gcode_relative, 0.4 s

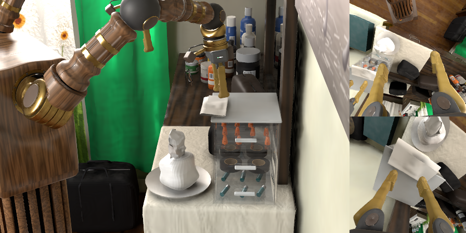R 531 -291 585, 5 -12 -99, 41 91 -9, 49. L 430 -14 671, 0 1 -100, 0 100 1, 100. Camera -400 -1506 1223, 49 76 -43, 84 -55 -3

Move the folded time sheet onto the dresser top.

T1 G91 G1 X-23.2 Y19.6 Z-3.7 A-12.8 B2.7 C28.6 S36.1
